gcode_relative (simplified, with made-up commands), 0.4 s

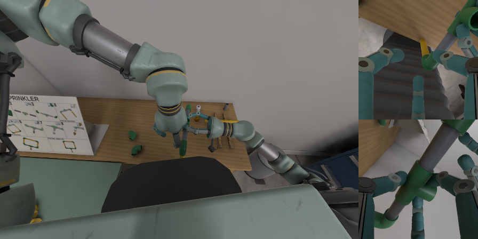R 389 -81 175, 28 96 0, -1 0 100, 29, tips 0 -26 146, 16 11 145, -20 11 145. L 313 -14 225, 2 -1 -100, 69 -72 2, 48, tips 0 32 146, 28 -16 147, -28 -16 147. Base. Head -7 53. Camera 98 -12 601, 60 -7 -80, -12 -99 0

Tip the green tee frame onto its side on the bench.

T1 G91 G1 X5.7 Y12.9 Z3.1 A-4.0 B0.9 C0.5 S14.9
T1 M100 (index) 0.7 -1.5 0.1
T1 M100 (middle) -0.4 1.6 1.9
T2 G91 G1 X26.2 Y84.5 Z1.6 A0.0 B0.5 C0.0 S49.6
